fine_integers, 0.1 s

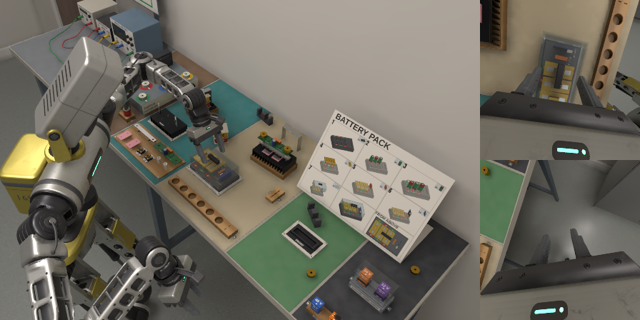R 429 -301 153, 42 -5 -90, -12 -99 0, 40. L 393 268 99, 29 -27 -92, -67 -74 0, 70. Base. Camera 575 -813 1186, -6 70 -71, 100 9 1
42942,-30058,15326,30353,-1873,6783,4033,39317,26751,9884,27427,-10639,5594,7029,0,0,0

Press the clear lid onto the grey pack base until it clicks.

42944,-30069,15316,30354,-1875,6785,4033,38096,26530,13313,27425,-10644,5591,7029,-1,1,1
